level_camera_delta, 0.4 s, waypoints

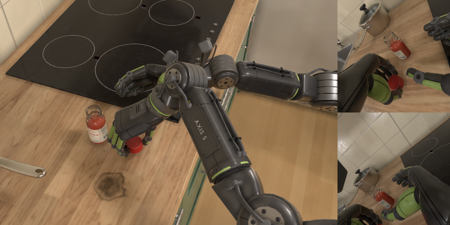R -80 648 628, -72 23 -66, -68 0 74, 74, tips 15 3 125, 21 91 126, 4 92 125, -12 92 122, -27 92 108. L -73 693 533, -2 100 0, 100 2 8, 32, tips 15 -23 124, 22 -69 126, 4 -70 125, -12 -64 122, -28 -66 109. Camera 737, 1 74 67, 100 -1 0

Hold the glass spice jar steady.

R470515485500499500501t500500500i500500500m500500500r500501500l500503499 L529434470496473511484t502476493i499517495m500509497r500501500l500501500
